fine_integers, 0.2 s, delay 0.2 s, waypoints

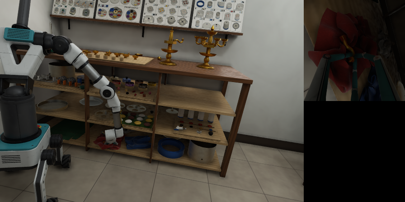R 412 -525 76, 73 -8 -68, 24 -90 36, 8, tips 0 -14 199, 5 4 199, -8 7 199. Base. Camera -1095 -475 1016, 92 -23 -33, -21 -97 10
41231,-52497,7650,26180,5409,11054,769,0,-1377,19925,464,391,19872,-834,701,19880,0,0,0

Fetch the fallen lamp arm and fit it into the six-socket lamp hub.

40330,-52241,7900,26078,5403,11168,0,0,-964,19802,-32,-16,19683,-534,301,19780,35,14,-1
